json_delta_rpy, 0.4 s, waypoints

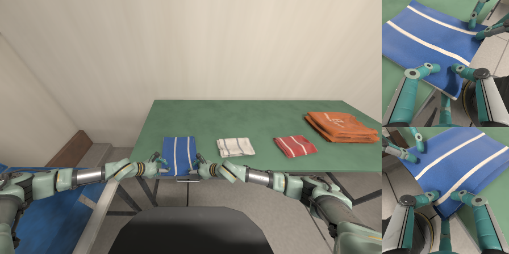R 477 -12 817, 43 61 -67, 52 -77 -37, 27, tips 0 -23 146, 18 10 146, -18 10 146. L 481 139 822, 43 -61 -67, -52 -77 37, 27, tips 0 23 147, 18 -10 147, -18 -10 147. Base. Head 0 42. Camera 109 1 1464, 74 0 -67, 0 -100 0

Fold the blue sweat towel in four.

{"right": {"position": {"x": -2.8, "y": -3.3, "z": 4.3}, "grip": 0.11, "thumb": {"thumb_x": 0.0, "thumb_y": 6.8, "thumb_z": 0.9}, "index": {"index_x": -5.1, "index_y": -2.7, "index_z": 0.5}, "middle": {"middle_x": 4.8, "middle_y": -2.7, "middle_z": 0.5}}, "left": {"position": {"x": -2.3, "y": 3.4, "z": -0.4}, "grip": 0.11, "thumb": {"thumb_x": 0.0, "thumb_y": -5.9, "thumb_z": -0.1}, "index": {"index_x": -4.6, "index_y": 2.3, "index_z": -0.1}, "middle": {"middle_x": 4.8, "middle_y": 2.4, "middle_z": -0.2}}, "base": {"forward": 0.1, "left": 0.0, "turn_left": 0.0}}
